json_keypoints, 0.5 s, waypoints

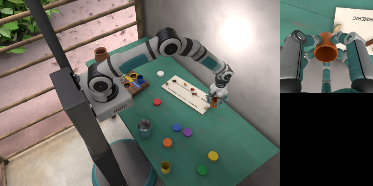R 664 -239 108, 0 0 -100, 61 79 0, 43, tips 0 -29 146, 26 -9 146, 17 23 146, -17 24 146, -29 -9 146. Base. Camera -66 -694 1123, 28 59 -76, 86 -51 -9
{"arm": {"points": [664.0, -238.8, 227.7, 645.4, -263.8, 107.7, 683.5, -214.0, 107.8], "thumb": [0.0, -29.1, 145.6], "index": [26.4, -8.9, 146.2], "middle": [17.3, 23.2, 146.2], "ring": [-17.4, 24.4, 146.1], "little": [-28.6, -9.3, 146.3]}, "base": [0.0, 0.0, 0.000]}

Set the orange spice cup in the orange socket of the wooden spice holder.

{"arm": {"points": [590.3, -138.4, 238.8, 575.7, -157.2, 118.8, 604.7, -119.4, 118.8], "thumb": [0.0, -19.4, 141.4], "index": [12.2, -3.4, 139.9], "middle": [8.2, 10.8, 139.6], "ring": [-9.4, 11.4, 140.1], "little": [-12.6, -3.9, 138.9]}, "base": [-0.1, 0.3, 0.000]}
